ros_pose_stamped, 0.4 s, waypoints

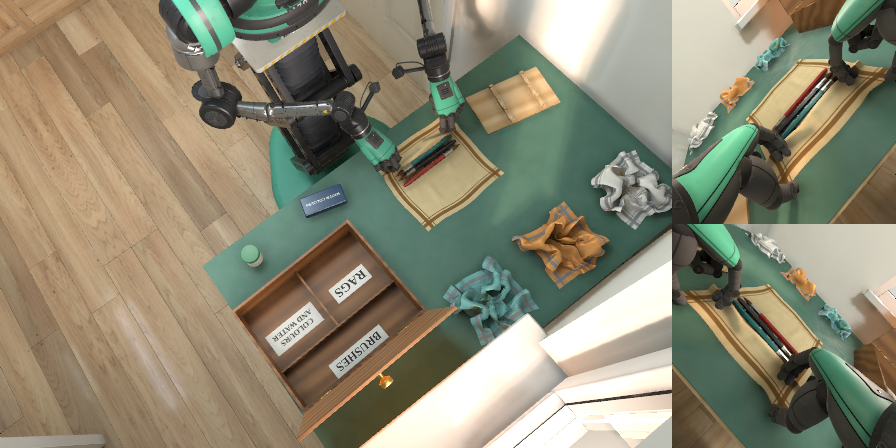R 376 12 815, 1 -1 -100, 96 26 0, 36, tips 15 22 124, 24 72 125, 6 72 125, -10 40 66, -21 39 60. L 379 207 815, 0 1 -100, -96 26 0, 36, tips 15 -21 124, 24 -71 125, 6 -72 125, -10 -40 66, -21 -39 60. Base. Camera 946 -360 2203, -34 11 -93, 59 80 -12
right_pose: {position: {x: 0.3764, y: 0.0121, z: 0.8148}, orientation: {x: 0.607, y: 0.794, z: -0.001, w: 0.005}}
right_gripper: {position: 0.0356}
right_thumb: {thumb_x: 0.0149, thumb_y: 0.0215, thumb_z: 0.1244}
right_index: {index_x: 0.0239, index_y: 0.0719, index_z: 0.1251}
right_middle: {middle_x: 0.0064, middle_y: 0.0724, middle_z: 0.1252}
right_ring: {ring_x: -0.0097, ring_y: 0.0401, ring_z: 0.0658}
right_little: {little_x: -0.0213, little_y: 0.0393, little_z: 0.0597}
left_pose: {position: {x: 0.3788, y: 0.2072, z: 0.8148}, orientation: {x: -0.607, y: 0.795, z: 0.004, w: 0.005}}
left_gripper: {position: 0.0355}
left_thumb: {thumb_x: 0.0150, thumb_y: -0.0213, thumb_z: 0.1241}
left_index: {index_x: 0.0237, index_y: -0.0714, index_z: 0.1252}
left_middle: {middle_x: 0.0059, middle_y: -0.0721, middle_z: 0.1249}
left_ring: {ring_x: -0.0102, ring_y: -0.0400, ring_z: 0.0663}
left_little: {little_x: -0.0213, little_y: -0.0388, little_z: 0.0598}
base: {forward: 0.0000, left: 0.0000, turn_left: 0.000}

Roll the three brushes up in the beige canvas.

right_pose: {position: {x: 0.3767, y: 0.0121, z: 0.8141}, orientation: {x: 0.607, y: 0.794, z: 0.000, w: 0.005}}
right_gripper: {position: 0.0317}
right_thumb: {thumb_x: 0.0150, thumb_y: 0.0265, thumb_z: 0.1238}
right_index: {index_x: 0.0234, index_y: 0.0706, index_z: 0.1251}
right_middle: {middle_x: 0.0064, middle_y: 0.0705, middle_z: 0.1247}
right_ring: {ring_x: -0.0098, ring_y: 0.0402, ring_z: 0.0650}
right_little: {little_x: -0.0212, little_y: 0.0394, little_z: 0.0594}
left_pose: {position: {x: 0.3784, y: 0.2079, z: 0.8133}, orientation: {x: -0.607, y: 0.795, z: 0.006, w: 0.005}}
left_gripper: {position: 0.0326}
left_thumb: {thumb_x: 0.0150, thumb_y: -0.0256, thumb_z: 0.1236}
left_index: {index_x: 0.0236, index_y: -0.0696, index_z: 0.1252}
left_middle: {middle_x: 0.0059, middle_y: -0.0712, middle_z: 0.1249}
left_ring: {ring_x: -0.0102, ring_y: -0.0400, ring_z: 0.0653}
left_little: {little_x: -0.0214, little_y: -0.0393, little_z: 0.0595}
